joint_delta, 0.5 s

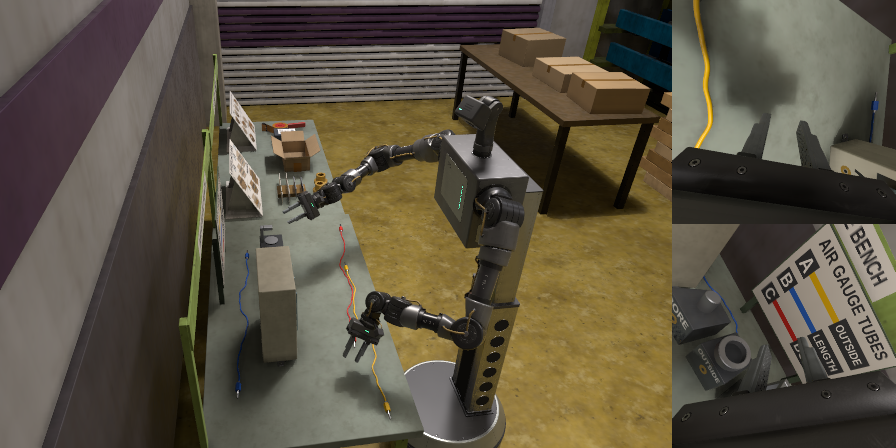R joints 46 51 -66 96 3 -23 -1, 700 -290 272, 90 31 -29, 38 -27 89, 36. L joints 18 31 -41 100 -11 -84 135, 539 310 70, 48 32 -82, 88 -19 44, 36. Torso joints 941. Base. Camera 826 1585 1429, -14 -83 -54, -99 16 2

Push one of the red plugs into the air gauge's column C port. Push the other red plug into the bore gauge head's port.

R372500611495635278788500 L560379399456526346552500 B500500500
